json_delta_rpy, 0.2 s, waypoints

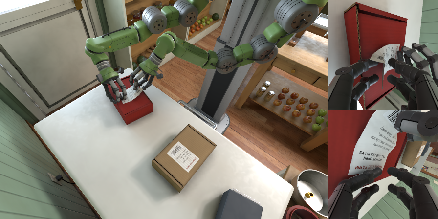R 692 -212 986, 20 76 -62, -18 65 74, 9, tips 19 -9 144, 18 16 147, -18 16 146, -18 -16 147. L 587 -205 997, 65 -18 -74, 71 -19 67, 17, tips 18 16 147, 18 -17 146, -18 -16 146, -18 16 147. Base. Camera 959 266 1623, -47 -36 -81, -66 75 5

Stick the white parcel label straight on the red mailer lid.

{"right": {"position": {"x": -1.7, "y": 0.9, "z": -9.1}, "rotation": {"roll": 0.1, "pitch": 0.0, "yaw": 0.1}, "grip": 0.30, "thumb": {"thumb_x": 0.0, "thumb_y": -28.5, "thumb_z": 7.0}, "index": {"index_x": 0.0, "index_y": -0.3, "index_z": -0.6}, "middle": {"middle_x": 0.0, "middle_y": 0.3, "middle_z": 0.1}, "ring": {"ring_x": 0.0, "ring_y": -0.3, "ring_z": -0.2}}, "left": {"position": {"x": -19.0, "y": 11.2, "z": 2.0}, "rotation": {"roll": 0.3, "pitch": 0.2, "yaw": 0.3}, "grip": 0.18, "index": {"index_x": 0.0, "index_y": -5.3, "index_z": 0.4}, "middle": {"middle_x": 0.0, "middle_y": -0.7, "middle_z": 0.2}, "ring": {"ring_x": 0.0, "ring_y": 0.5, "ring_z": 0.2}}, "base": {"forward": -0.1, "left": 0.0, "turn_left": 0.0}}
